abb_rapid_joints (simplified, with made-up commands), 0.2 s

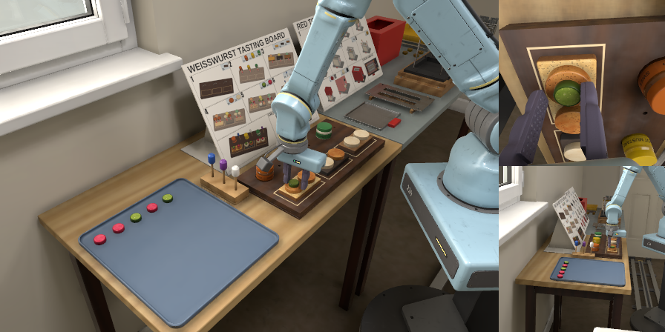R joints 1 39 -13 125 21 21 82, 465 -79 60, 1 0 -100, 83 -55 0, 33. Torso joints 504. Camera 586 703 647, -3 -82 -57, -100 3 0
MoveAbsJ [1.2,38.8,-12.6,125.0,21.1,21.2,81.9], v10, fine, tool0;
g_MoveTo 33.4;
Set_torso [504.0];

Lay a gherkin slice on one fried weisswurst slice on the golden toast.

g_MoveTo 39.7;
